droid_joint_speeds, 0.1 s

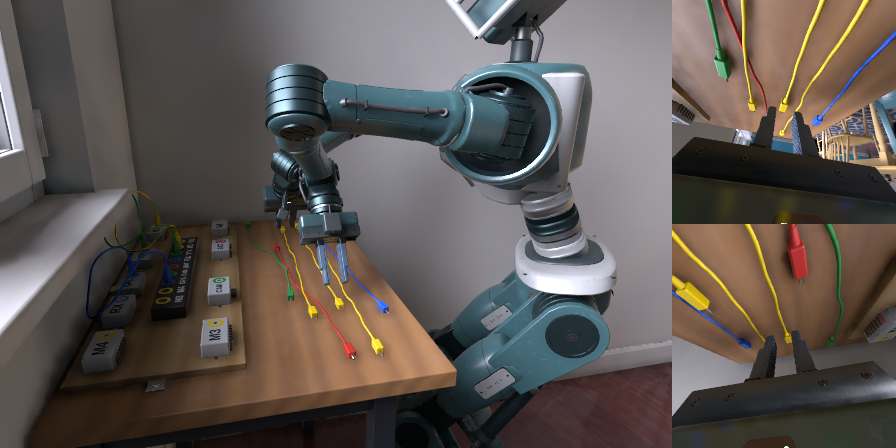R joints 90 -9 -114 60 74 -89 -53, 551 -10 806, 31 -47 -82, 83 56 -1, 23. L joints 101 39 -126 118 97 -93 20, 305 259 805, -33 47 -82, -82 -57 0, 23. Torso joints 312. Base. Camera 23 972 1155, 35 -89 -30, -93 -37 0

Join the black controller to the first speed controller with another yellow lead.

[0.13, 0.49, -0.15, 0.63, -0.05, 0.15, 0.14, 0.79, -0.05, 0.01, -0.03, -0.02, -0.06, 0.05, -0.01, 0.79, 0.023, 0.000, 0.000, 0.00]
